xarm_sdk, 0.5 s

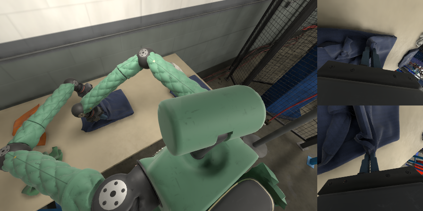R 645 157 888, -3 -54 -84, -5 -84 54, 4. L 872 141 888, -4 -54 -84, -5 -84 54, 7. Base. Camera 44 193 1828, 43 -38 -82, -55 -83 9
right.set_servo_cartesian([645.2, 156.7, 888.0, 147.1, 0.2, -3.4])
right.set_gripper_position(33)
left.set_servo_cartesian([872.1, 141.1, 887.7, 147.1, 0.4, -3.9])
left.set_gripper_position(54)
base.move(0.0, 0.0, 0.0)

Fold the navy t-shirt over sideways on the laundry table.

right.set_servo_cartesian([645.2, 155.3, 888.1, 147.1, 0.2, -3.4])
right.set_gripper_position(51)
left.set_servo_cartesian([872.3, 139.1, 887.9, 147.0, 0.4, -3.9])
left.set_gripper_position(49)
base.move(0.2, 0.0, 0.0)
